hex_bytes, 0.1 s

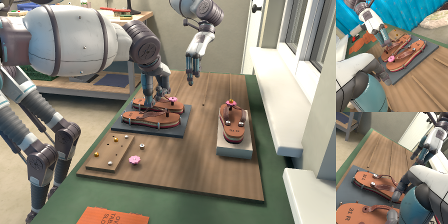R -37 375 772, 1 100 0, 44 0 90, 11, tips 24 36 134, 26 79 136, 9 54 93. L 103 362 979, 1 100 -1, 36 1 93, 47, tips 21 -12 154, 21 -104 155, 9 -54 93. Base. Camera 464, 0 47 88, 100 0 0

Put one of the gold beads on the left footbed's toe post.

8516DD8087F87F078FE7D8017E77F48027ED7F380080080080080080080080080099B800800800800800800800800800800800800
